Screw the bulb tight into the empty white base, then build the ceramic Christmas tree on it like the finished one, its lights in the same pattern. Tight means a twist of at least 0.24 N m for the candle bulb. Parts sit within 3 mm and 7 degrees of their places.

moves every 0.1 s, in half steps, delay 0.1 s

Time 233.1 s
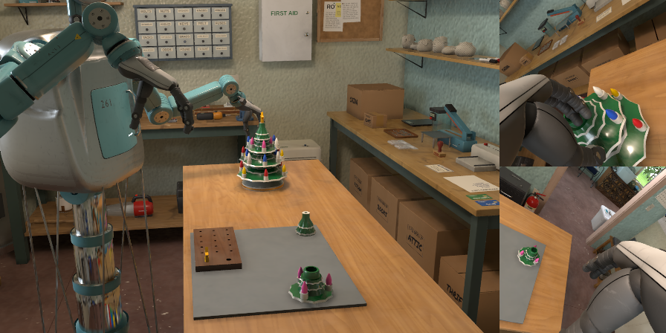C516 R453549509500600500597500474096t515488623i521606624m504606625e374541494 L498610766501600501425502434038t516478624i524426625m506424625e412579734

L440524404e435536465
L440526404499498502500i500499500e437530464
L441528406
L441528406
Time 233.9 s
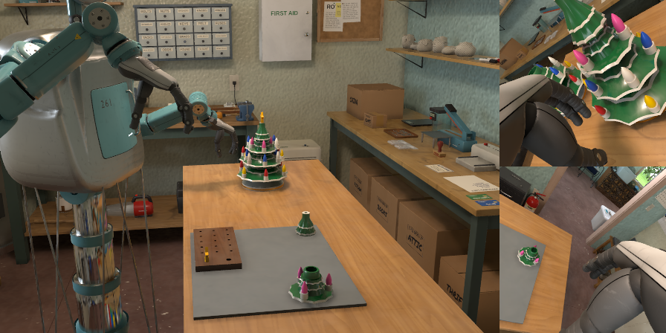C516 R453549509500600500597500474096t515488623i521606624m504606625e374541494 L472621726501600501425502433044t515483625i524423626m506423626e385592715

L460520437499498502500e459500473
L476514461e477496497
hold
L499502497
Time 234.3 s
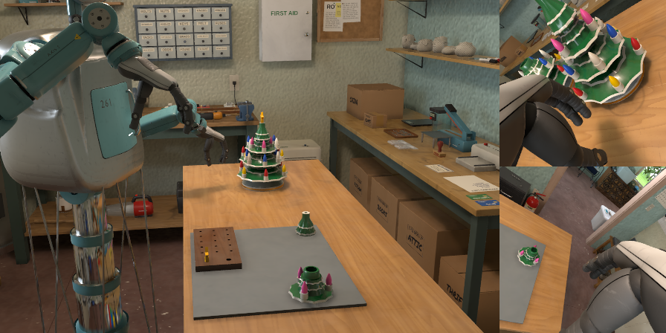C516 R453549509500600500597500474096t515488623i521606624m504606625e373541494 L465624714501600501426501433044t515483625i524423626m506423626e376593708

hold
hold
B501498500
B503492500
B506485500
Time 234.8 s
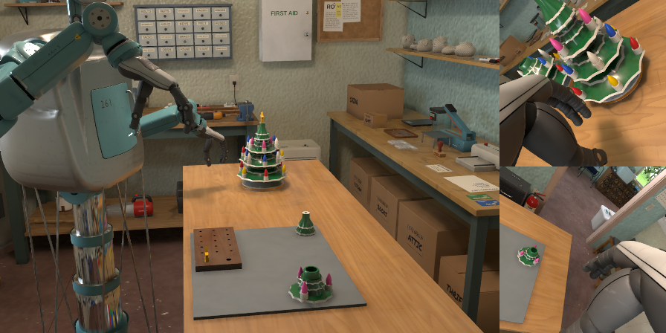C516 R453549509500600500597500474096t515488623i521606624m504606625e374541493 L465624714500600501426501433044t515483625i524423626m506423626e376593708

B509478500
B512471500
B514464500
B516458501
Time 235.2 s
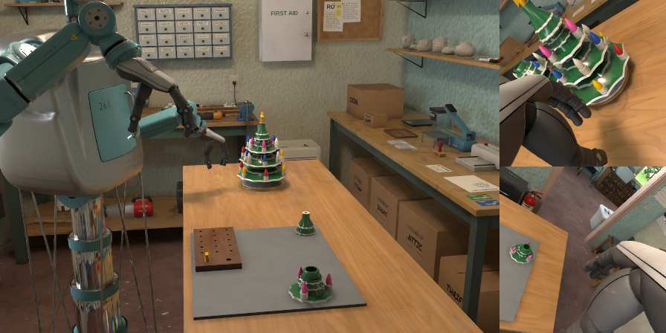C516 R455549499500600500597500474096t515488623i521606624m504606625e375541483 L466624704500600501426501433044t515483625i524423626m506423626e377593698

B518453501
B520449500
B522445500
B524441501
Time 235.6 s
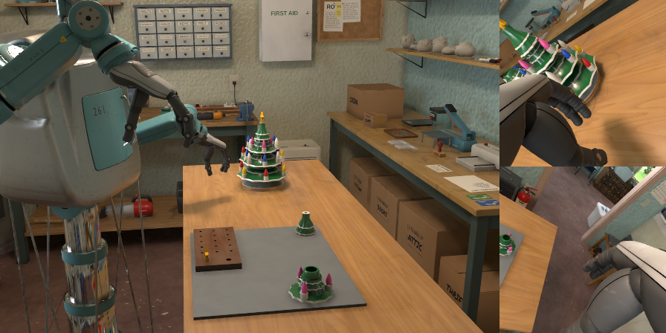C516 R457549477500600500597500474096t515488623i521606624m504606625e377541461 L468624682500600501426501433044t515483625i524423626m506423626e379593676

B525439501
B525437500
B525436500
B525436501
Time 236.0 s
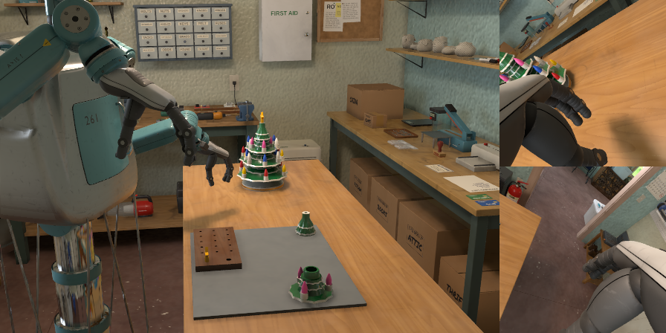C516 R461549448500600500597500474096t515488623i521606624m504606625e381541432 L472624652500600501426501432044t515483625i524423626m506423626e383593647

B525437501
B524439500
B523441500
B522444501
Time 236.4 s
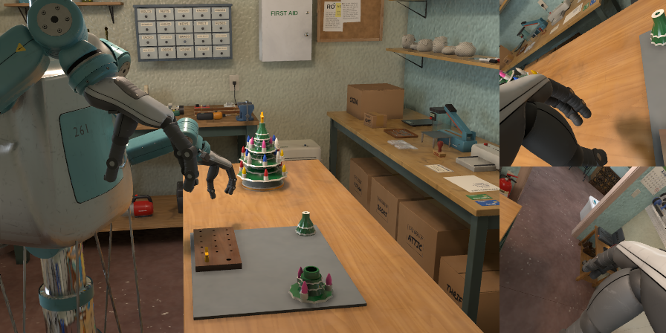C516 R464549417500600500597500474096t515488623i521606624m504606625e385541401 L475624622500600501426501432044t515483625i524423626m506423626e386593616

B521448501
B519453500
B516459500
B514465500
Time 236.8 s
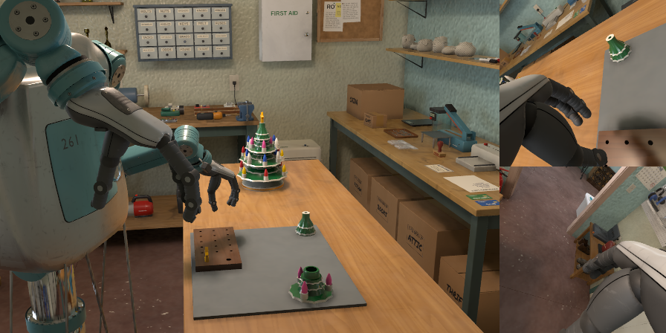C516 R468549392500600500597500474096t515488623i521606624m504606625e388541376 L478624597500600501427501432044t515483625i524423626m506423626e389593591

B512471500
B509477500
B506484501
B503491501
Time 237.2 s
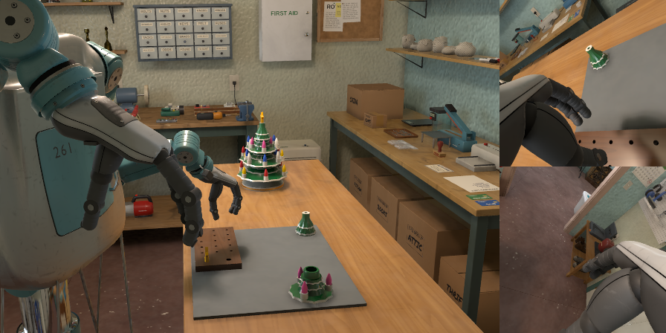C516 R469549377500600500597500474096t515488623i521606624m504606625e390541362 L480624582500600501427501432044t515483625i524423626m506423626e391593577

hold
hold
hold
hold
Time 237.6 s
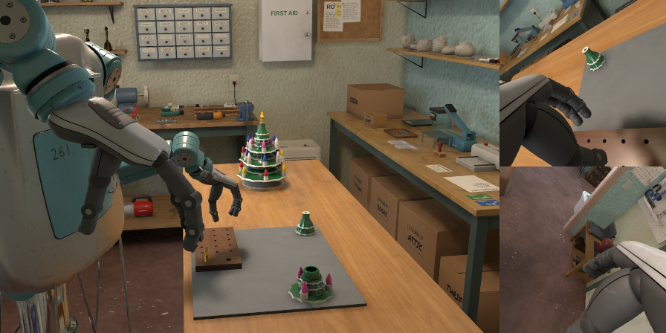C516 R470549376500600500597500475096t515488623i521606624m504606625e390541359 L480624580500600501427501432044t515483625i524423626m506423626e391593574

hold
L520500474
L542502446500498500500e553522475
L562504425500496500500e580524479
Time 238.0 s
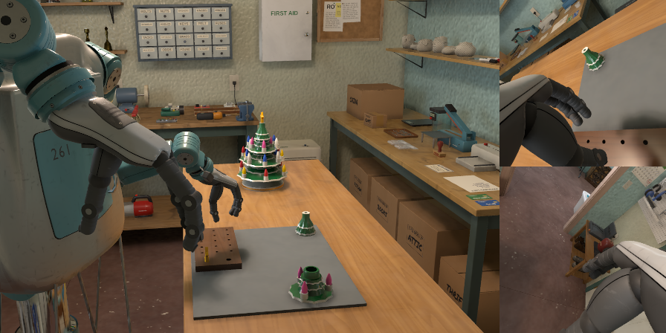C516 R470549376500600500597500475096t515488623i521606624m504606625e390541359 L481624578500600501427501432044t515483625i524423626m506423626e393594573

L574506415500494500500e595522470
L579506408498494499500e601516460
L579506406498496499500e603508461
L581506407500496500500e604500459
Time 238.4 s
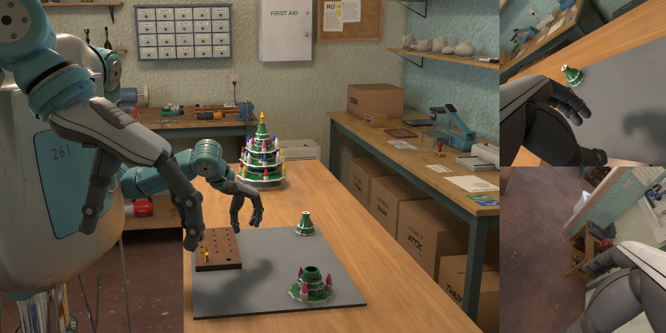C516 R470549375500600500597500475096t515488623i521606624m504606625e390541359 L496625561500600501429501429044t515483625i524423626m506423626e411598566

L581506407500496500500e606490460
L582506405498496499500e605480462
L581506407498496499500e594476446
L578506410498496499500e582472425
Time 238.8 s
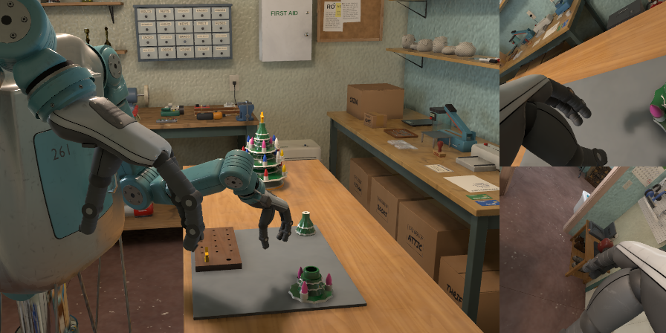C516 R470549375500600500597500475096t515488623i521606624m504606625e390541359 L513627541500600501432501427044t515483625i524423626m506423626e434597558

L572506414498496499500e571468420
L557504431498496499500
L539502452498496499500
L520502476
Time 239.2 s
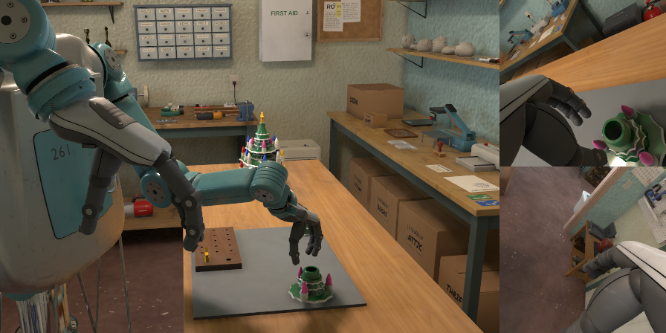C516 R470549375500600500597500475096t515488623i521606624m504606625e390541359 L528628523500600501434500425044t515483625i524423626m506423626e450590543

hold
L499500502500500500500
L499500502
L500504500
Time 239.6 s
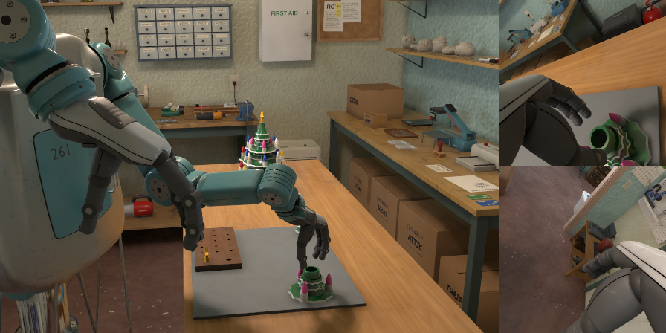C516 R470549376500600500597500475096t515488623i521606624m504606625e390541359 L531628520500600500435500424044t515483625i524423626m506423626e452588539

L500518500
L500530500
L500534500
L500532500t500496500i500503500m500503500
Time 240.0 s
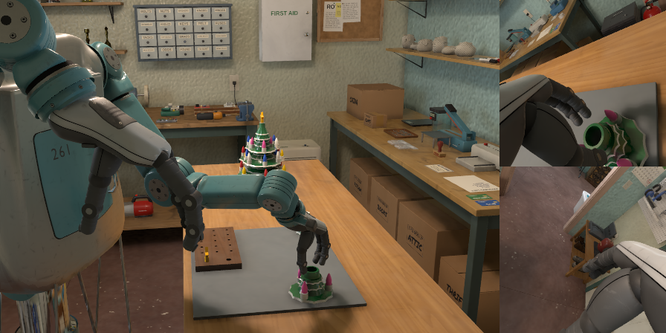C516 R470549376500600500597500475096t515488623i521606624m504606625e390541359 L531632520500600500435500424044t515483625i524423626m506423626e452588539

L500520500t500494500i500506500m500506500
hold
Lt500495500i500506500m500506500
Lt500495500i500506500m500501500
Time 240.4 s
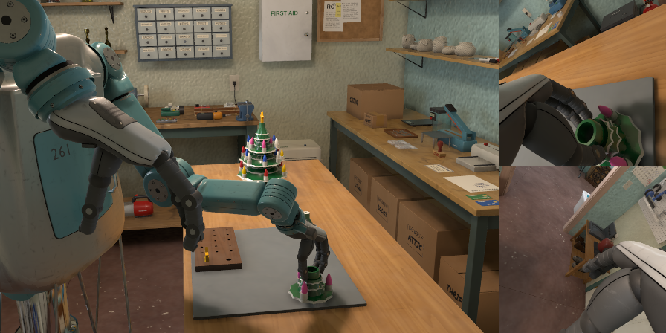C516 R470549376500600500597500475096t515488623i521606624m504606625e390541359 L531636520500600500435500424034t515478625i524429626m506428626e451589539

Lt499500500i500506500
Lt500498499i500501499m500502499
Lt501490497i499505498m500506498
Lt502480495i499508498m500510497
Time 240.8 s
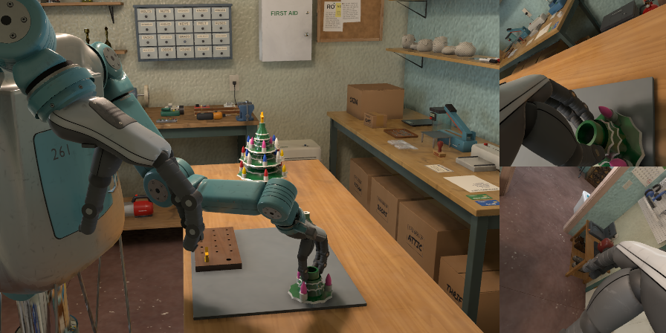C516 R470549375500600500597500475096t515488623i521606624m504606625e390541359 L531636520500600500435500424032t515478625i524432625m506429626e451589539

Lt502478494i499509498m500511496
L498498504m500512496
L492486514500498500500i499510497
L483474532t502480494i498511497
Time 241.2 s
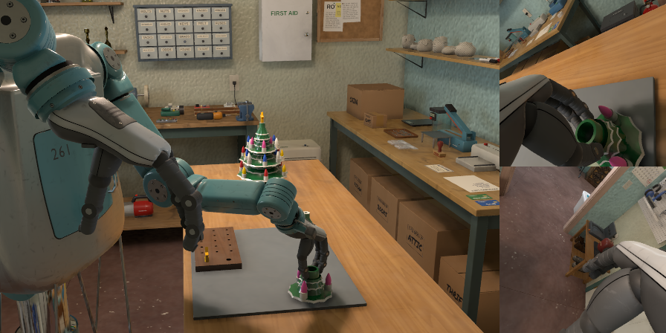C516 R470549375500600500597500475096t515488623i521606624m504606625e390541359 L531635521500600500435500424028t515475624i524432625m506431625e451589539

L469468559500496500500t502483496i498509498m500508498
L455468585500494500500t501484496m500507498
L445472603500494500500t502482495i499510497m500508497
L441476607499494502500t502479494i499511497m499509497e447518584
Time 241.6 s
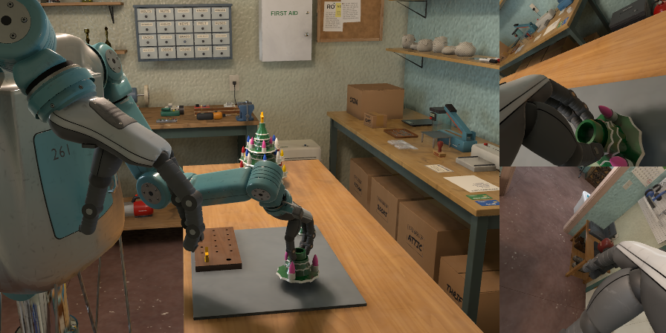C516 R470549375500600500597500475096t515488623i521606624m504606625e390541359 L523629535501600500438500422028t515475624i524432626m506431625e445593548

L440480609499494502500t502477493i498512496m499510496e444510585
L442480610502494501500e442504581
L442482610502496501500
L440482609502496501500
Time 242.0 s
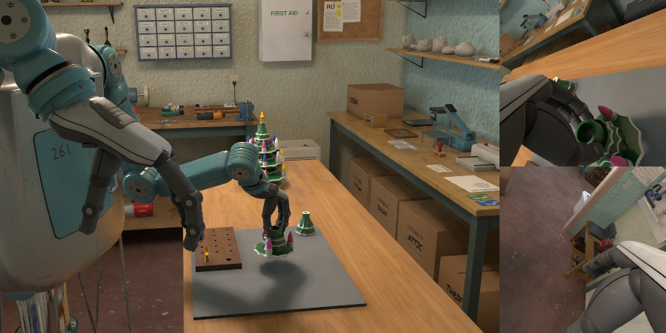C516 R470549376500600500597500475096t515488623i521606624m504606625e390541359 L510625558500600500441500419027t515475624i524433625m505432625e432596566

L439484611500496500500
L439484611500494500500
L440486609
L442486610502496501500
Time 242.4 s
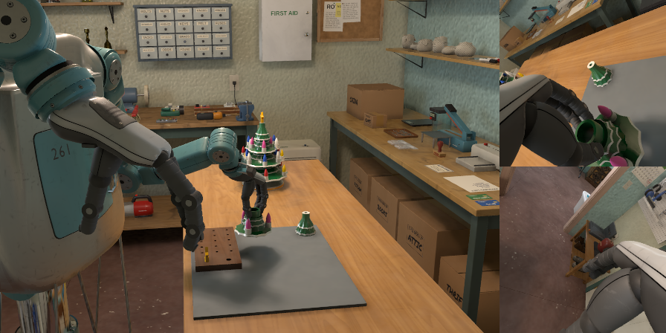C516 R470549376500600500597500475096t515488623i521606624m504606625e390541359 L497621582501600499444500417027t516475624i524433625m505432625e417593580

L442486610502494501500e429468551
L440486609502494501500
L441488607500494500500
L446488601500494500500
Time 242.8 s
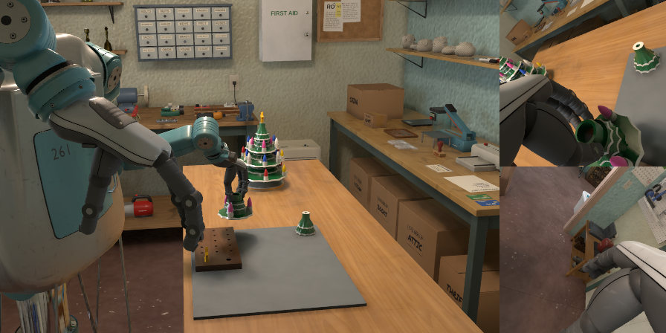C516 R470549376500600500597500475096t515488623i521606624m504606625e390541359 L485618605500600500446500416027t515475624i524433625m505432625e402587591

L457490581502494501500
L468492556502494501500
L483496528
hold
